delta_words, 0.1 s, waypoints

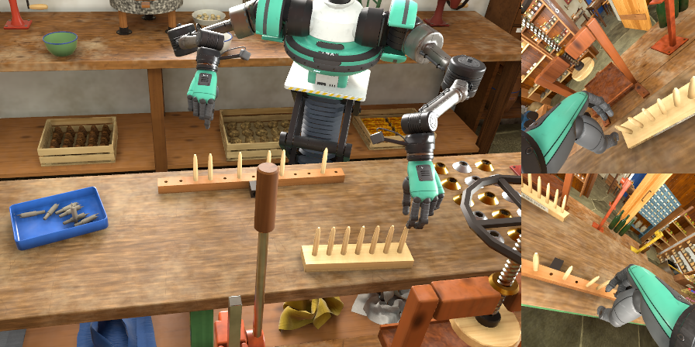R -105 733 1244, 0 100 0, -10 0 -99, 19, tips 15 23 125, 15 70 125, 6 44 74, -10 41 66, -21 39 59. L 396 770 905, 1 100 1, -11 -1 99, 31, tips 15 -24 124, 24 -70 125, 6 -70 125, -10 -40 66, -21 -39 60. Base. Camera 913, 3 59 81, 100 -6 0

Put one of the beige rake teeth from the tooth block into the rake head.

R up 1 tipaway 0 open 1t500500500i500500501m500500499r500501500l500500500 L left 1 down 5 close 1t500499500i500501500m500501500r501500499l500501499 B500500500
